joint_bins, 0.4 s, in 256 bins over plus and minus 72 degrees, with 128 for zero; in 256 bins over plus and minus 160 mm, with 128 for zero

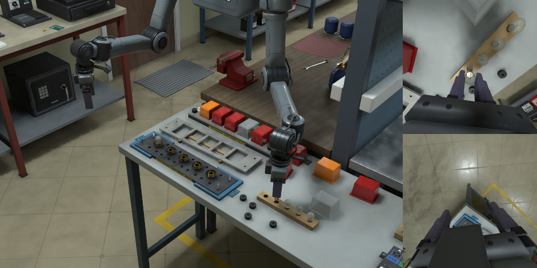R joints 20 1 -2 87 5 -107 35, 540 -246 207, 0 0 -100, -63 -78 0, 94. L joints 4 6 48 82 -38 -88 -69, 347 529 70, 0 0 -100, 85 53 0, 25. Torso joints 668. Base. Camera 1418 1213 1154, -59 -58 -56, -69 72 -1

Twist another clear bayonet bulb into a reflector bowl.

128 128 128 128 128 128 128 255 126 114 124 150 130 114 139 62 128 128 128 128
